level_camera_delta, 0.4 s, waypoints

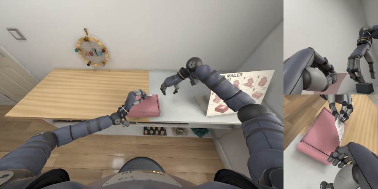R 187 477 415, 14 99 -1, -99 14 7, 46, tips 15 16 124, 21 77 125, 4 77 125, -12 78 121, -28 80 109. L 21 463 377, 85 25 47, 1 87 -49, 0, tips 15 -43 124, 20 -55 125, 4 -53 125, -12 -50 121, -28 -52 110. Base. Head 0 50. Camera 632, 0 77 64, 100 0 0

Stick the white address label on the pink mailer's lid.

R460510510500500500501t500500500i500501500m500500500r500500500l500500500 L500525500500499500501t501488496i500510496m500505497r500501499l500500500 B500500500 E501500
